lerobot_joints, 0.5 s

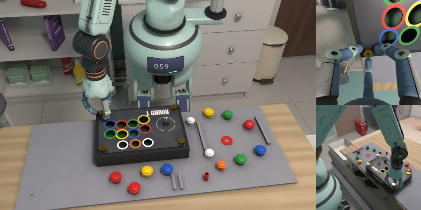R joints 32 30 120 10 24 -8, 342 -226 859, 1 0 -100, 84 -54 1, 29, tips 0 -22 147, 20 11 146, -19 11 146. Torso joints 283. Base. Camera 1059 -87 1583, -71 4 -70, 5 100 1
{"j1.pos": 31.9, "j2.pos": 29.7, "j3.pos": 119.6, "j4.pos": 9.6, "j5.pos": 24.3, "j6.pos": -7.8, "grip.pos": 20, "thumb_x.pos": 0.0, "thumb_y.pos": -22.4, "thumb_z.pos": 146.7, "index_x.pos": 19.6, "index_y.pos": 11.3, "index_z.pos": 146.2, "middle_x.pos": -19.4, "middle_y.pos": 11.1, "middle_z.pos": 146.3, "t1.pos": 282.9, "forward.pos": 0.0, "left.pos": 0.0, "turn_left.pos": 0.0}

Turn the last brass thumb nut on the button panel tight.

{"j1.pos": 31.7, "j2.pos": 29.8, "j3.pos": 119.5, "j4.pos": 9.1, "j5.pos": 24.5, "j6.pos": -70.7, "grip.pos": 20, "thumb_x.pos": 0.0, "thumb_y.pos": -22.6, "thumb_z.pos": 146.8, "index_x.pos": 19.7, "index_y.pos": 11.5, "index_z.pos": 146.1, "middle_x.pos": -18.9, "middle_y.pos": 11.4, "middle_z.pos": 146.3, "t1.pos": 282.9, "forward.pos": 0.0, "left.pos": 0.0, "turn_left.pos": 0.0}
